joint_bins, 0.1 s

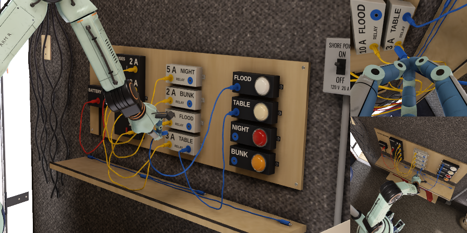R joints 11 21 123 118 42 51, 546 32 222, 71 44 -55, -63 5 -78, 0, tips 0 -4 147, 6 3 148, -5 3 149. Torso joints 246. Base. Camera -320 -1475 583, 52 84 -18, 85 -52 2

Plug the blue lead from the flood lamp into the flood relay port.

124 130 122 134 124 130 129 128 128 128 128 128 128 128 128 128 128 128 128 128
